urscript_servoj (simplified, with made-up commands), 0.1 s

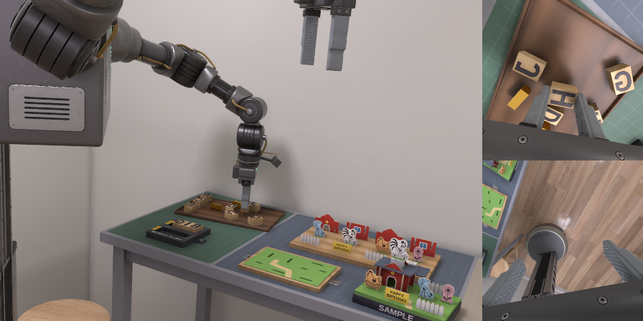R joints -30 143 53 109 -80 43 151, 449 -317 519, 0 0 -100, 0 -100 0, 110. L joints 74 48 -104 71 -62 -2 98, 532 459 45, 0 0 -100, -28 -96 0, 35. Torso joints 881. Base. Camera 174 -1099 548, 20 95 -23, 98 -19 7
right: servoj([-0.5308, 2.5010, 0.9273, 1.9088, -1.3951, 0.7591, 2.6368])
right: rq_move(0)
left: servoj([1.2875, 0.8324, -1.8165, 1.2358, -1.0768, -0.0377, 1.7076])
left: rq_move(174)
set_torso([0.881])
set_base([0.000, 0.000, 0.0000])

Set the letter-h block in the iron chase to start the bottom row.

left: servoj([1.3204, 0.8557, -1.8093, 1.2941, -1.1131, -0.0465, 1.7023])
left: rq_move(198)
set_base([0.000, 0.000, -0.0005])
